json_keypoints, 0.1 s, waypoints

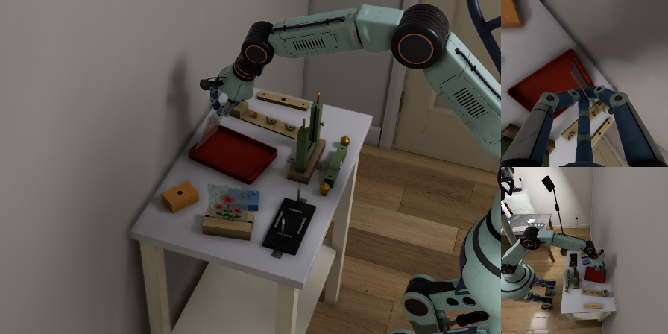R 677 15 142, 42 -7 -90, 31 -93 21, 0, tips 0 -7 145, 9 5 147, -6 2 145. Base. Camera 43 1356 1315, 28 -68 -68, -92 -39 1
{"arm": {"points": [626.4, 23.2, 250.7, 673.8, 24.2, 140.0, 679.9, 5.7, 144.2], "thumb": [0.0, -7.4, 145.5], "index": [8.8, 5.2, 146.6], "middle": [-5.6, 2.0, 145.2]}, "base": [0.0, 0.0, 0.000]}

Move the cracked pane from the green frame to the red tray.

{"arm": {"points": [614.8, 25.0, 227.8, 665.0, 25.8, 118.3, 671.2, 6.8, 122.9], "thumb": [0.0, 3.3, 139.6], "index": [-8.1, -4.6, 136.0], "middle": [9.2, -5.0, 135.2]}, "base": [-0.1, 0.0, 0.000]}
